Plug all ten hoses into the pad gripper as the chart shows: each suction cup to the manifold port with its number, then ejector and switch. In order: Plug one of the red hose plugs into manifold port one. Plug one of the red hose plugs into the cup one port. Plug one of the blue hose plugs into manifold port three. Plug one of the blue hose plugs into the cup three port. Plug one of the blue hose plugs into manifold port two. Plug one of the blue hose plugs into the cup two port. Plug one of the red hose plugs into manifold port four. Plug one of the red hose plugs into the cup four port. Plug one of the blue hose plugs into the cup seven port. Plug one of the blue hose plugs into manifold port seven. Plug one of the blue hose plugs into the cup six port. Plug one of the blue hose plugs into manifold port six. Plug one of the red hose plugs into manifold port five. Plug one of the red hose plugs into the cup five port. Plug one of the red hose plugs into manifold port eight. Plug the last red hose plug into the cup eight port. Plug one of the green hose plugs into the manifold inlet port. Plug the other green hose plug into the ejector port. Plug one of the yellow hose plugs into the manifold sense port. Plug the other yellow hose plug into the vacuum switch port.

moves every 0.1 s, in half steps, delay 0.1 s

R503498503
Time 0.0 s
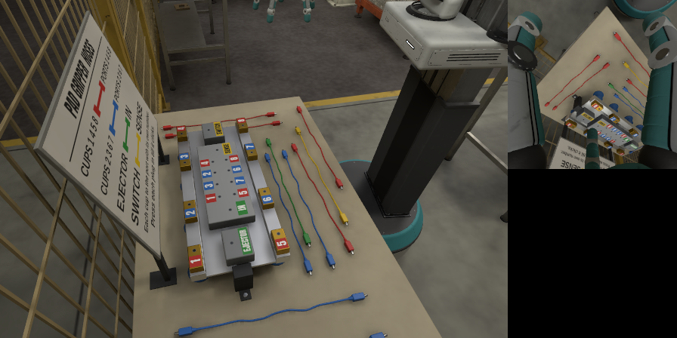C547 R523584494500600500507500400158t500410647i585472647m553573647r447573647l415472647e614477502

Ri502499499l498499499
Ri510497495l490497495
Ri519494489l481494489
Ri518494489l482494489
Ri516495489l484495489
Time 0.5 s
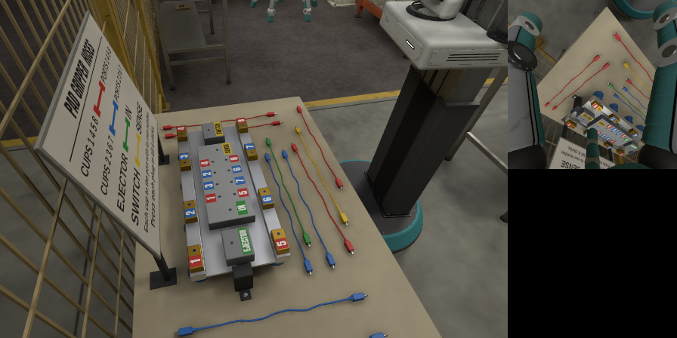C547 R523584494500600500507500400158t500410647i598468640m553573647r447573647l402468640e614477502

Ri512496491l488496491
hold
hold
hold
B503503502
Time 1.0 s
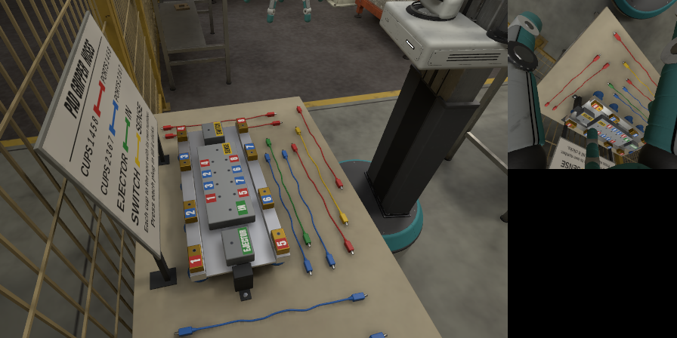C547 R523584494500600500507500400158t500410647i613463629m553573647r447573647l387463629e614477502

B510511507
B520521513
B530530519
B537538524
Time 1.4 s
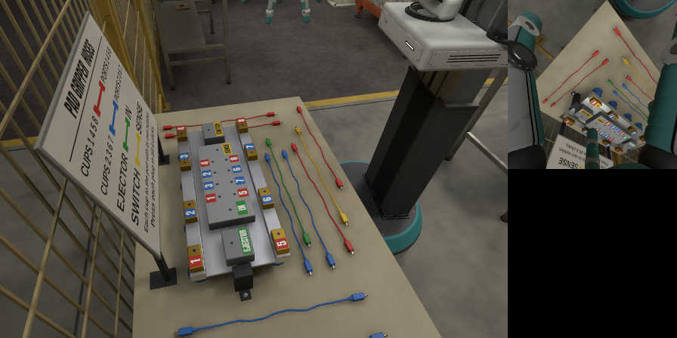C547 R520584488500600500509500400158t500410647i613463629m553573647r447573647l387463629e610477496

B540543527
B541545528
B540543527
B536538524
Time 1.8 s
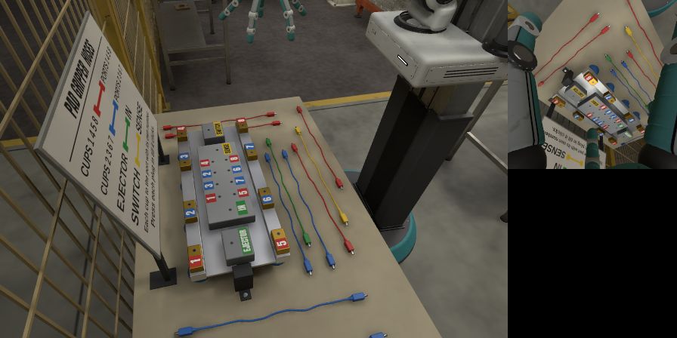C547 R506584458500600500517500401158t500410647i613463629m553573647r447573647l387463629e596477474

B530531520
B521522514
B511511508
hold
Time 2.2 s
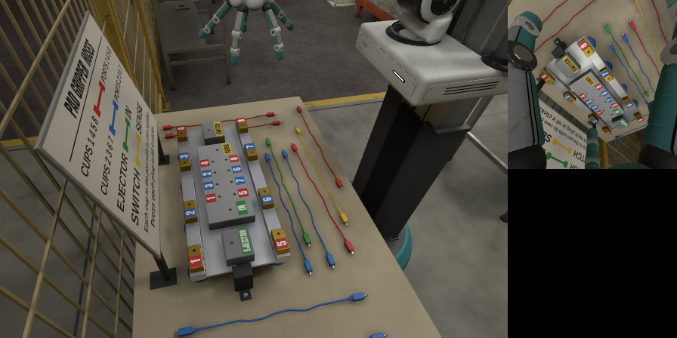C547 R497584434500600501523500403158t500410647i613463629m553573647r447573647l387463629e587477456

hold
hold
hold
hold
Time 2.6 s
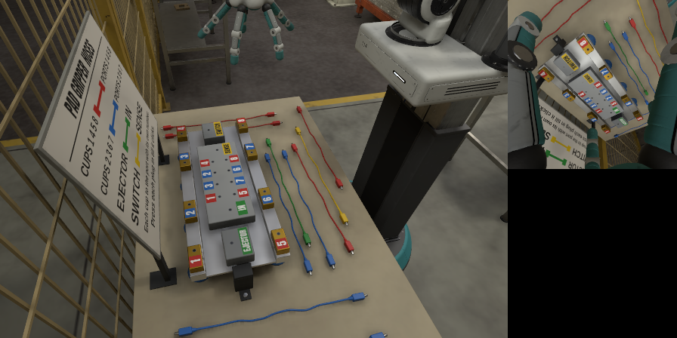C547 R497584434500600500523500403158t500410647i613463629m553573647r447573647l387463629e586477455

hold
hold
hold
R505502504502500501500t500504500m498497500r502497500
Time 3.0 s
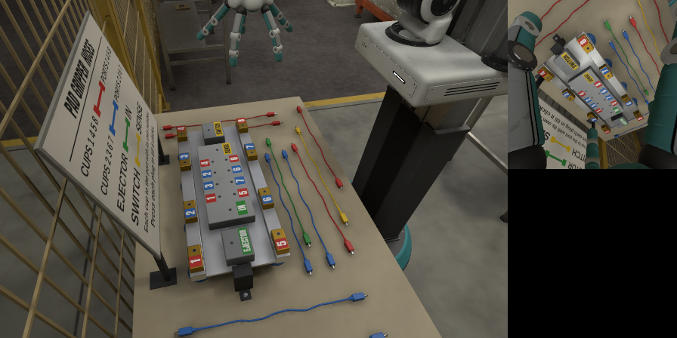C547 R497584433500600500523500403158t500410647i613463629m553573647r447573647l387463629e586477455

R506508502t500507500m496494500r504494500
R510514500504500501500t500510500m494492500r506492500
R514520501509500502500t500511500m494492500r506492500
R519526502510498503500t500509500m494492500r506492500
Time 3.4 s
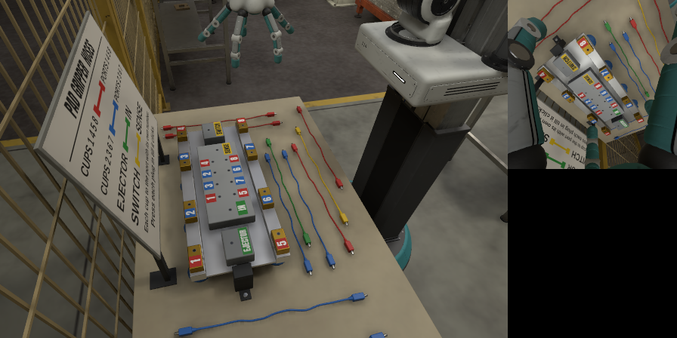C547 R498586433500600502523502403149t500417647i613463629m549567647r451567647l387463629e586477455

R519528502510498503500t500506500m494491500r506491500
R519528502510500503500t500505500m494491500r506491500
R520530501512500504500t500505500m494491500r506491500
R522530502512500504500t500506500m493491500r507491500
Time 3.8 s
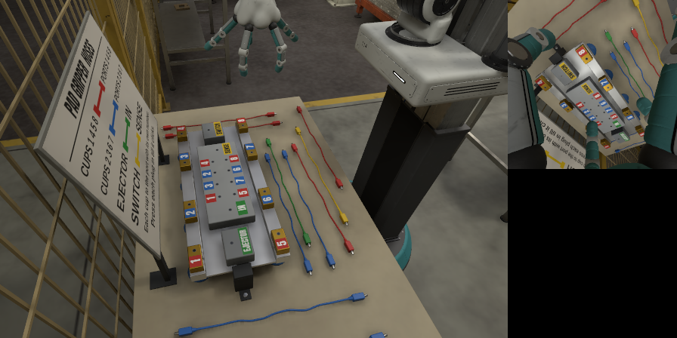C547 R501592433498599510524510403126t500427647i613463629m541556647r459556647l387463629e585477454

R520530501510500503500t500507500m493491500r507491500
R519530502510500503500t500508500m493491500r507491500
R519530502512498504500t500508500m493491500r507491500
R519530502512498504500t500508500m493491500r507491500
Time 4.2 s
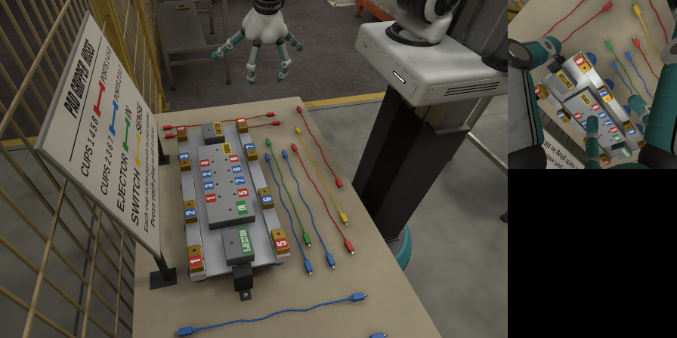C547 R505599433495598518523519405103t500436647i613463629m533546647r467546647l387463629e585477452

R520528501510500503500t500508500m493491500r507491500
R519528502510500503500t500509500m493490500r507490500
R519530502512498502500t500510500m493490500r507490500
R520530504512498502500t500510500m493490500r507490500
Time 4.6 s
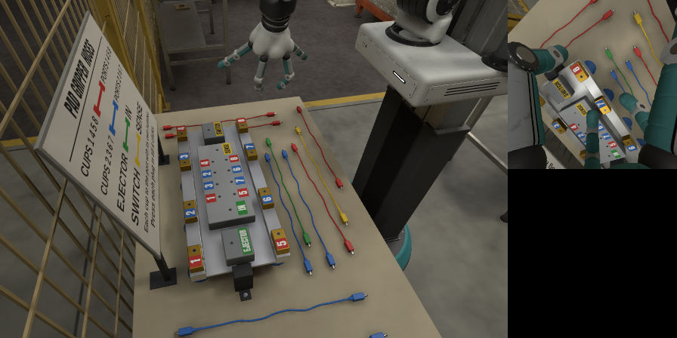C547 R508605433493596527523528407078t500446647i613463629m525535647r475535647l387463629e583478449

R519528502510500503500t500511500m493490500r507490500
R519528502510500503500t500511499m496495499r504495499
R519530502510500503500t500511499m496495499r504495499
R519528502510500503500t500511500
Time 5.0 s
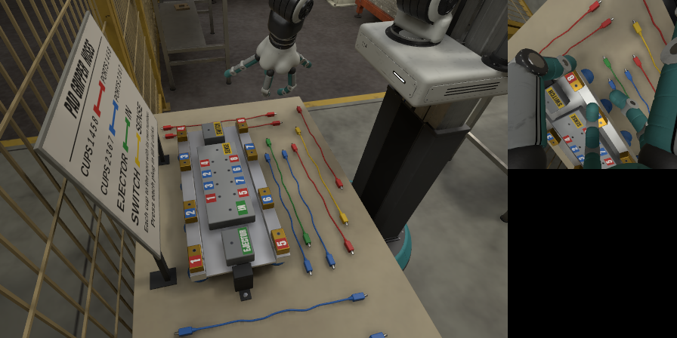C547 R512612433491593535524536410052t500459647i613463629m518525647r482525647l387463629e580480445

R519528502510498503500t500511500m498497500r502497500
R519528502510498503500t500501499m499498499r501498499
R519530502510500503500t500505498i498501502m496494498r504494498l502501502
R519530502510500503500t500502500i500501500m500499500r500499500l500501500
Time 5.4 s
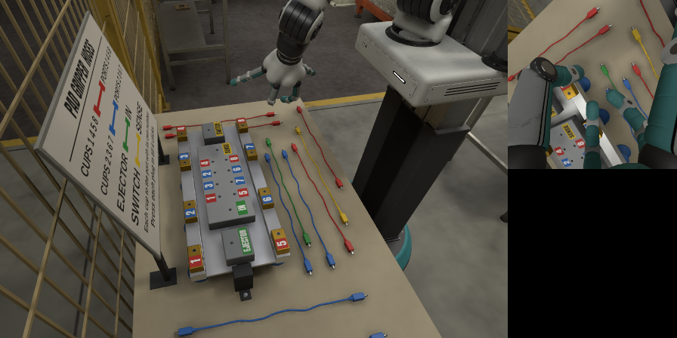C547 R516618433489590542523544413039t500471646i613463629m515521646r485521646l387463629e576482441

R519530502510498503500t500502500i499500500m500499500r500499500l501500500
R519528502512498504500t500506498i498500501m498497498r502497498l502500501
R519528502512500504500t500501501i501499499m501502501r499502501l499499499
R519530502510500503500t500500501m500500501r500500501
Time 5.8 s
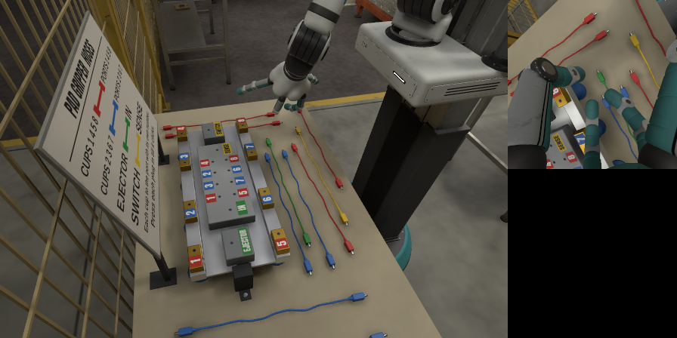C547 R519625434486586549523551417033t500473645i611464630m514519645r486519645l389464630e573485435

R520532501510500503500t500503499i498501502m498497499r502497499l502501502
R522532502510500503500t500499500i501500500m501501500r499501500l499500500
R520530501510498503500t500499501m502502501r498502501
R519530502510498503500
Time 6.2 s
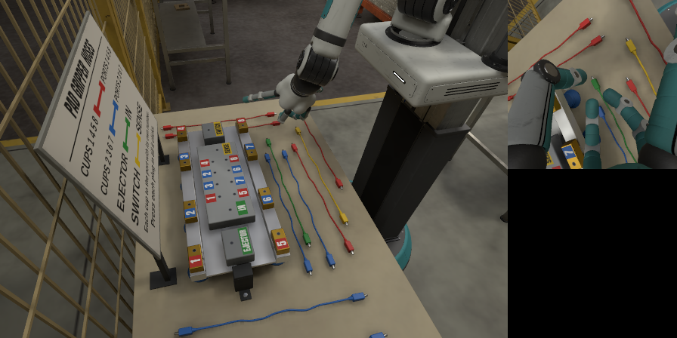C547 R523631434484581556521559422029t500476645i611464631m513517645r487517645l389464631e569490428

R519530502510500503500m501502501r499502501
R519530502512500504500
R519530502510500503500
R519530502510498503500
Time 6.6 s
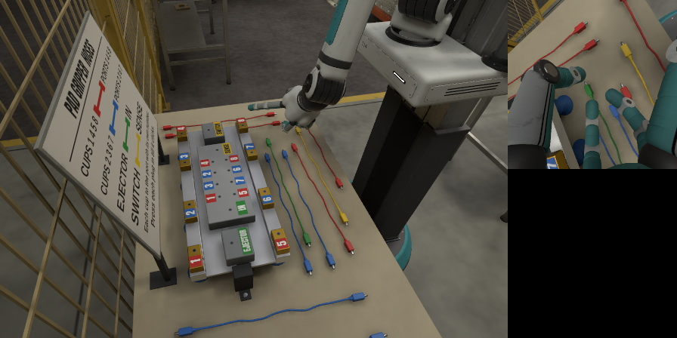C547 R527638434482575563520566427036t500474647i613463629m515521647r485521647l387463629e565496420

R519530502509498502500
R519530502506500502500
R516530503504500501500
R513530503504500501500
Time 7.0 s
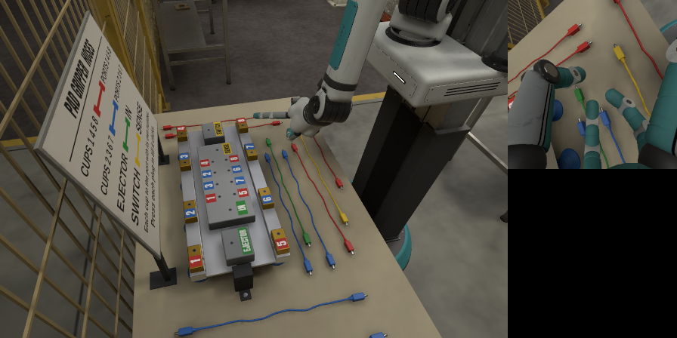C547 R531645434480571568520571432036t500474647i613463629m515521647r485521647l387463629e563503413

R512530502
R507526501
R503522503
R502516504
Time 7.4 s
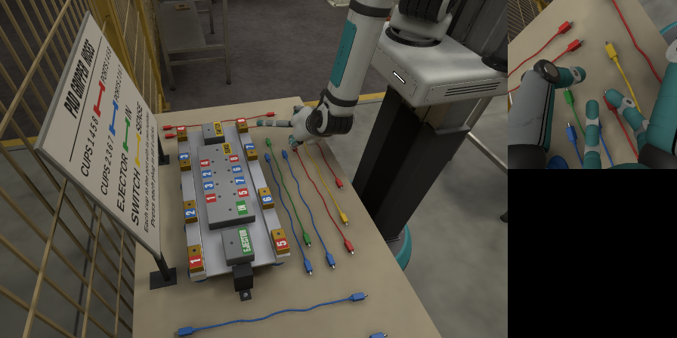C547 R533651434480569569519572434036t500474647i613463629m515521647r485521647l387463629e561509408

R500508503
R502502501
R502500501
hold
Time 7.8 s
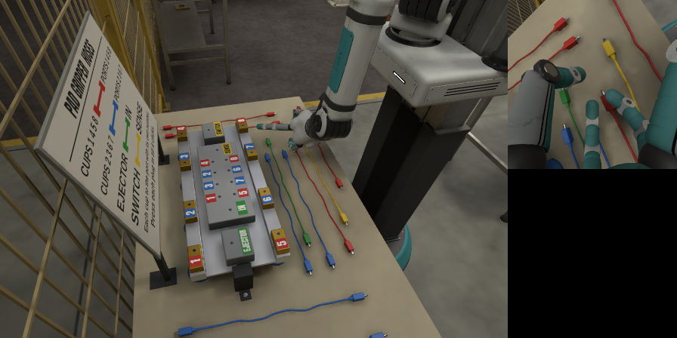C547 R533654434480569569519572434036t500474647i613463629m515521647r485521647l387463629e560511407

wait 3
R502498504
R503496505
hold
hold
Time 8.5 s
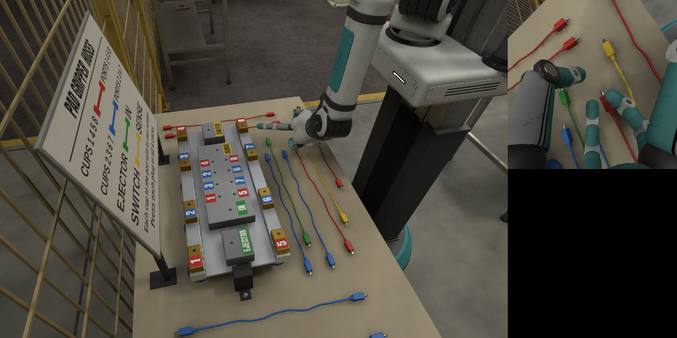C547 R533653434480569569519572433036t500474647i613463629m515521647r485521647l387463629e560511407

R500500503
hold
R500498503500498500500t500497500m502503500r498503500
R500494500500496500500t500495500m504505500r496505500
R500492497500490500500
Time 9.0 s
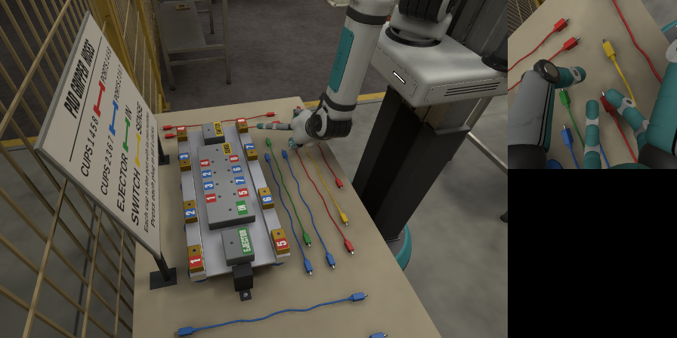C547 R533653434480569569520572434037t500473647i613463629m515521647r485521647l387463629e560510407

R498492496500484500500m502503500r498503500
R495492496502482501500
R495494496502482501500
R497496495500484500500
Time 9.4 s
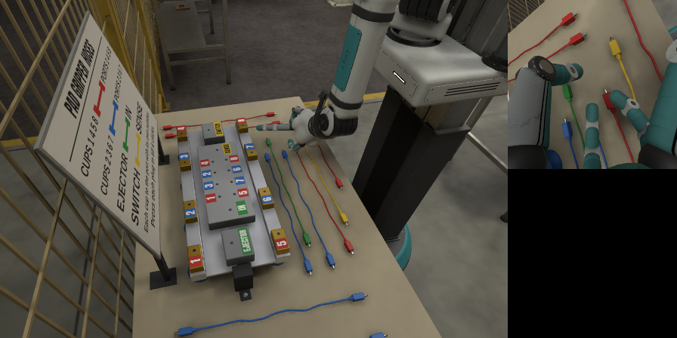C547 R532652433473569567526573436047t500469647i613463629m519525647r481525647l387463629e562509407

R497498497500488500500
R498498499500492500500
hold
hold
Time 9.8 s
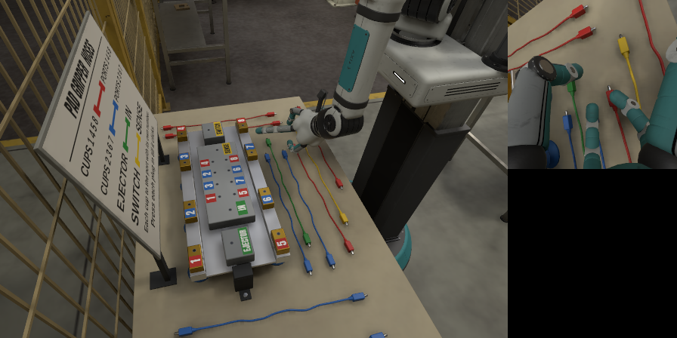C547 R531652432467569565532573439047t500469647i613463629m519526647r481526647l387463629e563509406

hold
R502498501499504502500t500504500m498497500r502497500
R503496503500508503500t500505500m497496500r503496500
R504496501502512501500m497496500r503496500
R504498501502516501500t500504499i499500501m498497499r502497499l501500501
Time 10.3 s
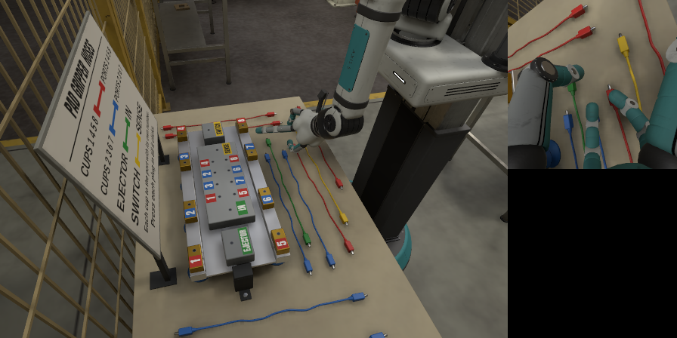C547 R531651432468568565530573439042t500472647i613463629m517524647r483524647l387463629e563509406

R503500500502520501500t500501500i501500500m499499500r501499500l499500500
R503500500502520501500
R504502501502516501500
R504504501502510501500
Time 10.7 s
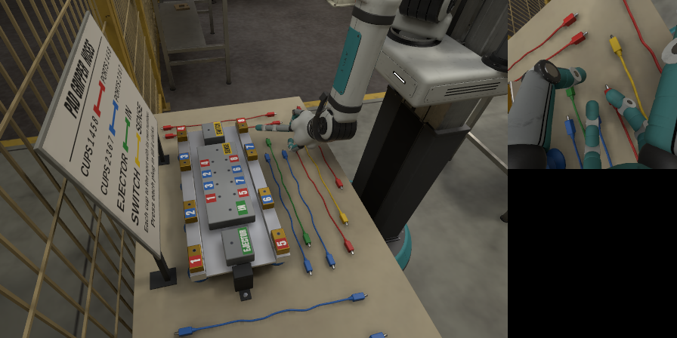C547 R531652431476567570521574436036t500474647i613463629m516521646r484521646l387463629e562510406

R502502501500506500500
hold
hold
hold
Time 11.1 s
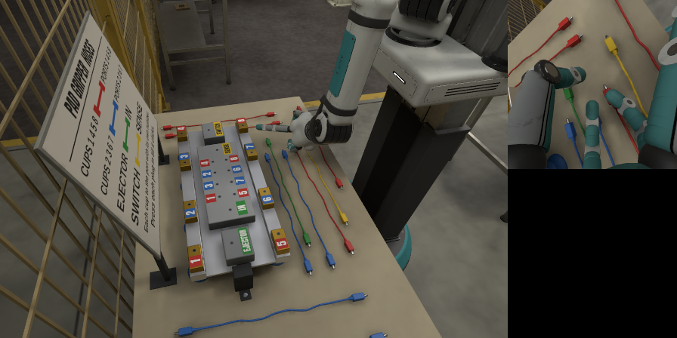C547 R532652431480567572517575436037t500474647i612464630m515521647r485521647l388464630e561512405

R502508504
R500516503498498499500
R500520503
R499520504
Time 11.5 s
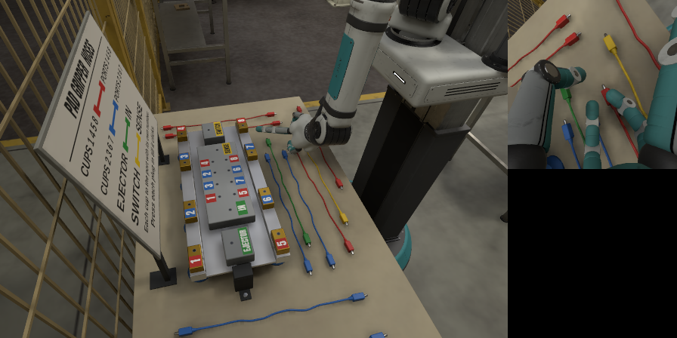C547 R532655431480567571518574435037t500474647i612464630m515521647r485521647l388464630e560513405

R499522504
R500522503
R502516501
R502510501t500502500m499499500r501499500
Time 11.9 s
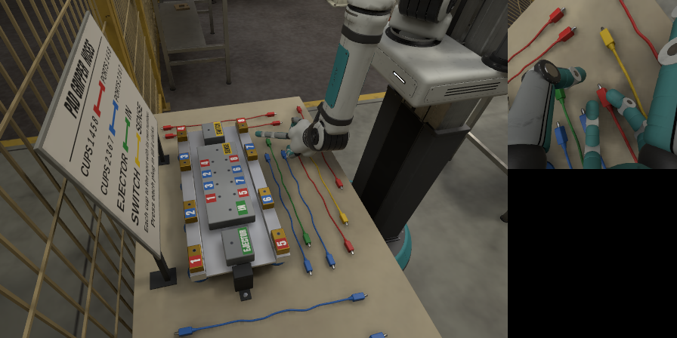C547 R531659432480567571518574435036t500474647i612464630m515521647r485521647l388464630e558517403

R503506500t500505500m497496500r503496500
R503504500t500505500
R503502500t500505500m497496500r503496500
Rt500505500m500499500r500499500
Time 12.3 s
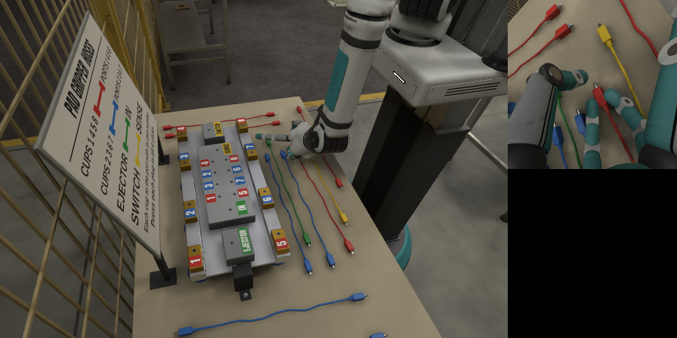C547 R532661431479567571519574435029t500479647i612464630m514518647r486518647l388464630e558519402

Rt500505500
Rt500505500
Rt500505500
Rt500505500m499501500
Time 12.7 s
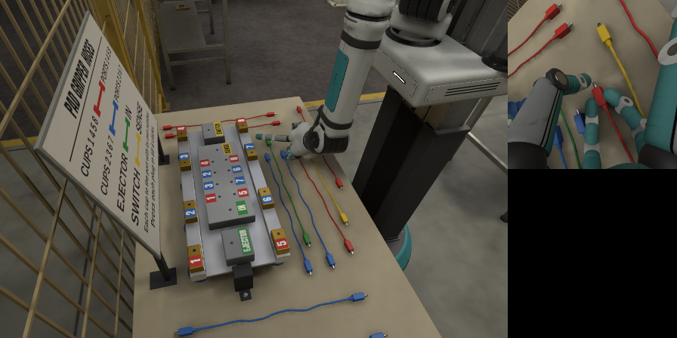C547 R532661431479567571519574435024t500485647i612464630m514518647r486518647l388464630e558519402

Rt500506500
Rt500506500
Rt500506500r501501500
Rm499499499r501500499
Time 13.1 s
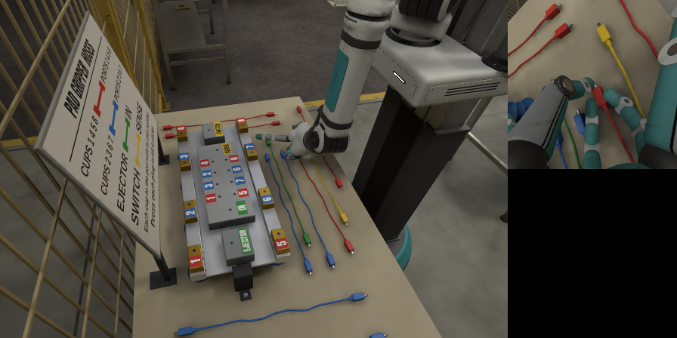C547 R532661431479567571519574435020t500492647i612464630m514518647r486518647l388464630e558519402

Rt500503497i500500499m497496498r503497498l500500499
Rt500503496m496495497r504495497
Rt500500498m496495499r504495499
Rt500494501i502499498m496496500r504496500l498499498
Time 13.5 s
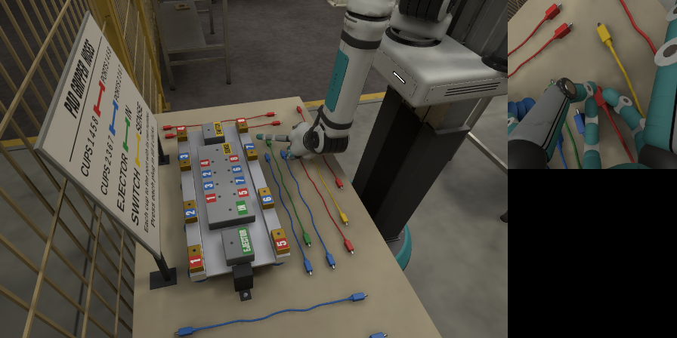C547 R532661431479567571519574435013t500496644i609465633m513515646r487515646l391465633e558519402

Rt500490503i502499498m496497501r505497501l498499498
R500496503t500491502m495498500
R500492503i504499496m494498499r506497499l496499496
R502488501i504499496m494497498l496499496
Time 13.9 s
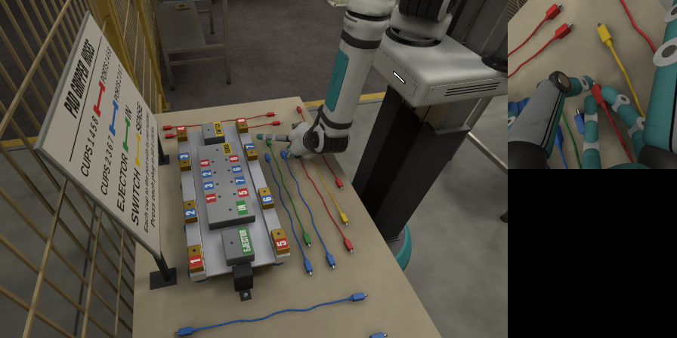C547 R532661431479567571519574435017t500487646i608465634m513513648r487513648l392465634e558519402

R502478501i503499498m493497498r507497498l495498495
R502464501m492497498r508497498
R502454504i504499496r508498497
R502450504m491498497r509498497l498499498
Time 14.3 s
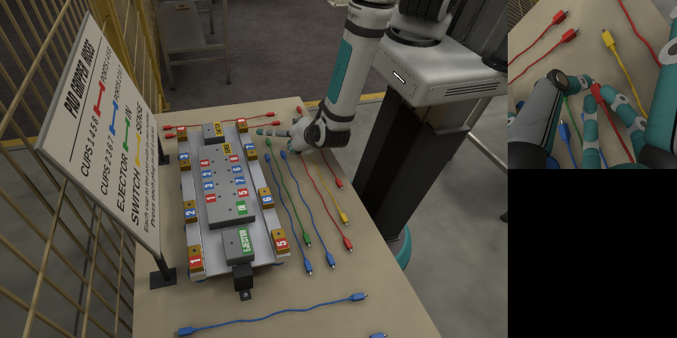C547 R532655431479567571519574435017t500485646i610465632m512512648r488512648l391464633e559515404

R500466503i503499497m490498496r510498496l498499498
hold
R502498501500500500500m489498496r511498496l496499496
R502500501m488498495
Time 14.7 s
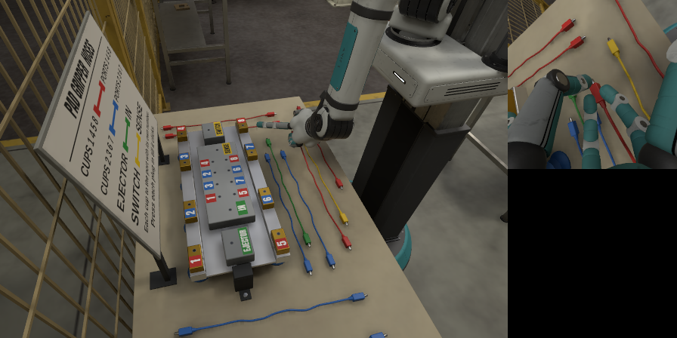C547 R532650431479567571519574435016t500485646i613464629m512512648r488512648l391464633e562509407

Rr512498495
Rm487499495
Rr513498495
Rm486499495r514498495
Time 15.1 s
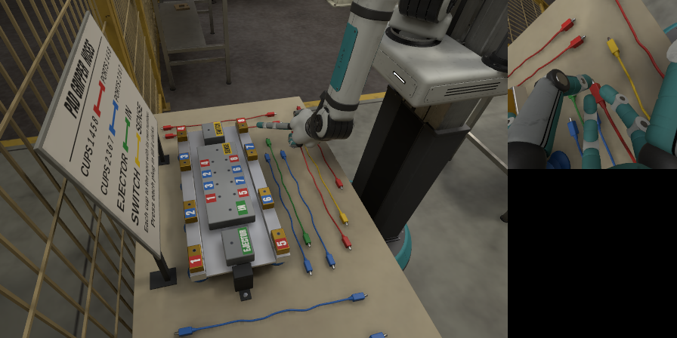C547 R532650431479567571519574435016t500485646i613464629m512512647r488512647l391464632e562509407

R500502503m485499494
R500508503r515498494
R499518504m484499494
R499526504498500499500r516498494
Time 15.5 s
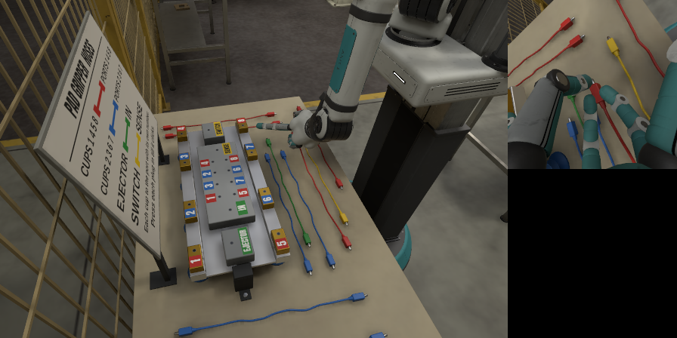C547 R531651431479567571519574435016t500485646i613464629m512512647r488512647l391464632e561510406

R499532504m483498494
R499532504r517499493
R501528506m482498493
R502520504m481498493r518499493
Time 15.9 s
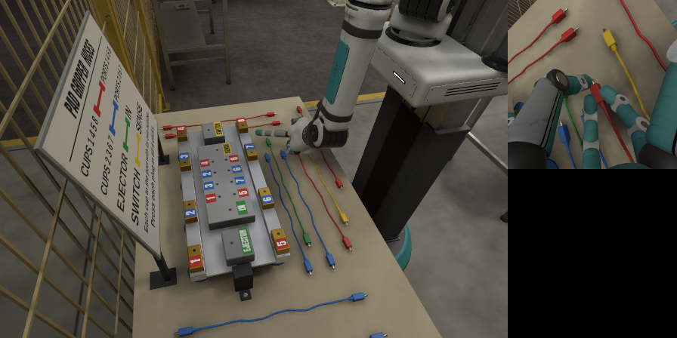C547 R531658432480568571519574435016t500485646i613464629m512512647r488512647l391464632e558515404

R502510501
Rm480498493r519498493
hold
Rm479497492r520498492
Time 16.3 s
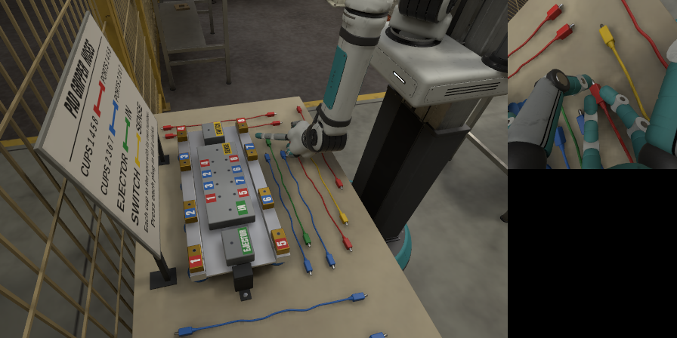C547 R531660432480568571519573435016t500485646i613464629m511513647r488512647l391464632e557518403

Rr521497492
Rt500501500m491498497r509499497
R502498504i499500501m495498498r505499498l497499497
R502498504499500502500i498501502m496498498r504499498l498499498
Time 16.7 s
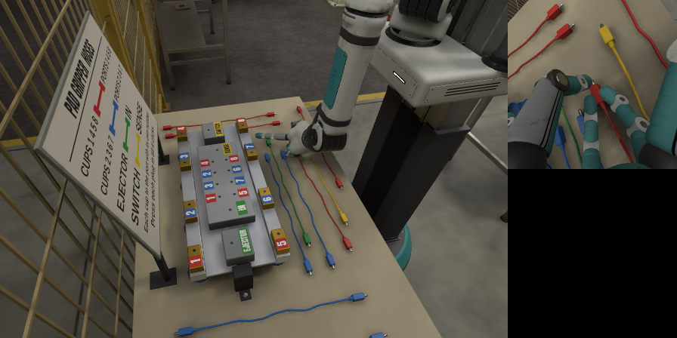C547 R531660432480568571519573435017t500486646i613464629m512513648r488513648l391464632e557518403

Ri497501503
Rt500499500m496499499r504499499l497499497
Rt500496500i500499500m498502499r503502499l496499496
Rt500492500i502499498m500505499r500505499
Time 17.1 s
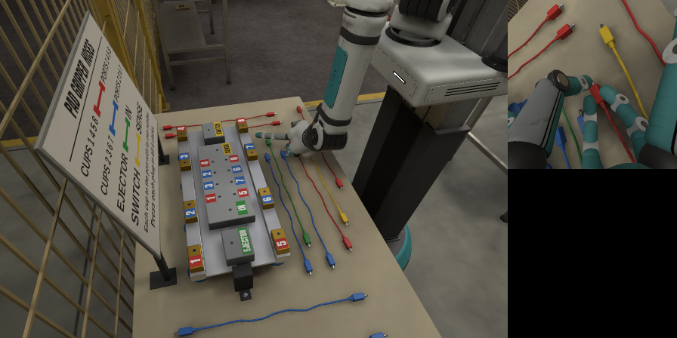C547 R531660432479568570519573434017t500486646i610464631m512512648r487513647l391464633e557518403

Rt500492500m501506499r500506499
Rm501506499r500505499l497499498
Rr500504499
Rm500503499r500502500l497499497
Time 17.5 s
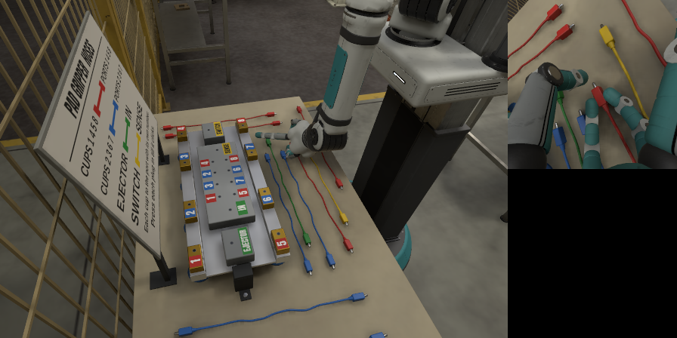C547 R531660432479568570519573435030t500478646i612463630m514518647r486518646l390464632e557518403

hold
Rt500497500m501502500r499502500
Rr499501500
R500498503
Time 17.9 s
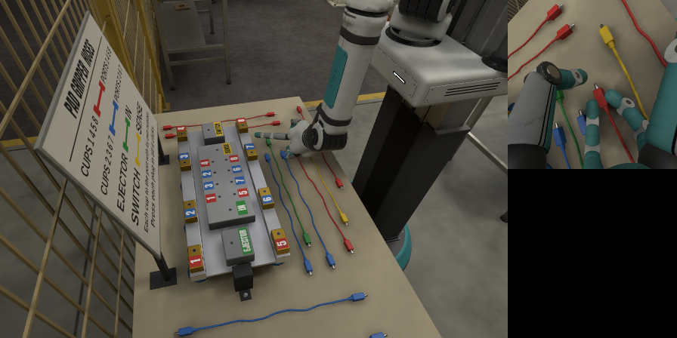C547 R531660432479568570519573435034t500476646i612463629m515521646r486520646l388463629e557518403

R500494503
R500488503
R502482501
R503472503
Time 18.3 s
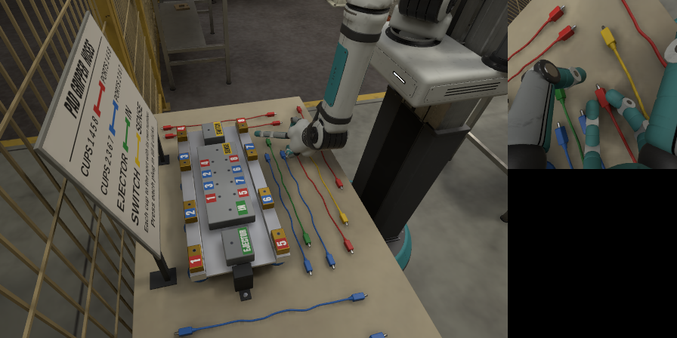C547 R531659432479568570519573435035t500474646i612463629m515521646r485521646l388463629e558517404

R502462501
R500458503
R500458503
R500464503
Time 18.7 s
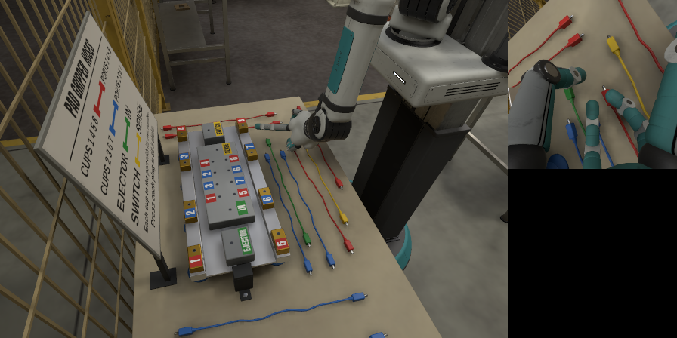C547 R531651432479568570519573434035t500474646i612463629m515521646r485521646l388463629e560511407

hold
hold
hold
R502498501
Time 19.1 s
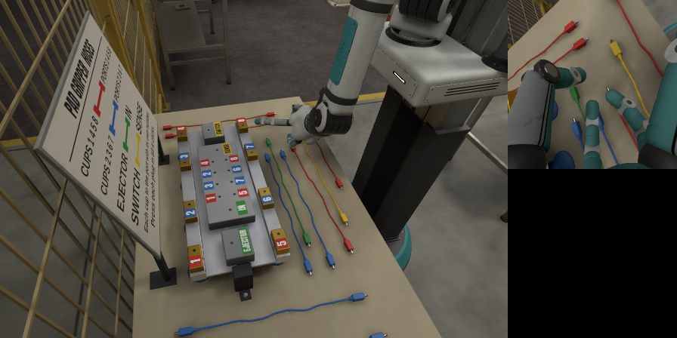C547 R531648432479568570519573434035t500474646i612463629m515521646r485521646l388463629e562507409

R502496501498502499500
R502496501497506500500
R497494500495512503500
R496490499493518505500
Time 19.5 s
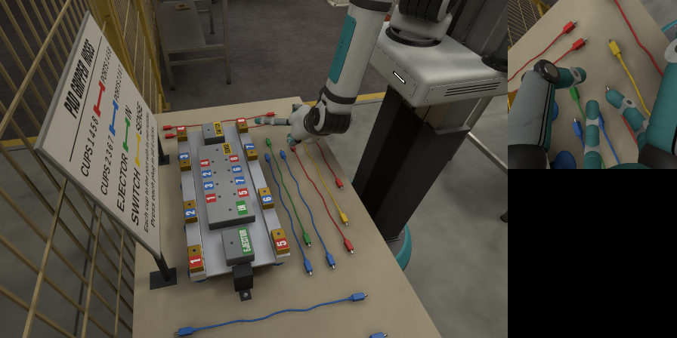C547 R531648432481569570516572433035t500474646i612463629m515521646r485521646l388463629e562507409

R494486498491524505500
R494484498488530506500
R493484499487534507500
R491484498487534507500
